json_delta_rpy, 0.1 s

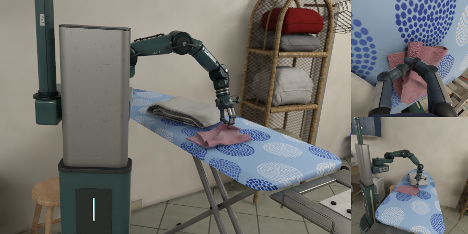R 246 -504 931, -36 -21 -91, -78 -46 42, 0, tips 0 -3 118, 10 -4 118, -10 7 122. Camera -1167 -163 1385, 95 -8 -29, -6 -100 6

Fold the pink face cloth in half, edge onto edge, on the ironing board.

{"arm": {"grip": 0.30, "thumb": {"thumb_x": 0.0, "thumb_y": -4.0, "thumb_z": 0.5}, "index": {"index_x": 0.0, "index_y": 1.5, "index_z": 0.6}, "middle": {"middle_x": 0.0, "middle_y": 3.0, "middle_z": -0.3}}}
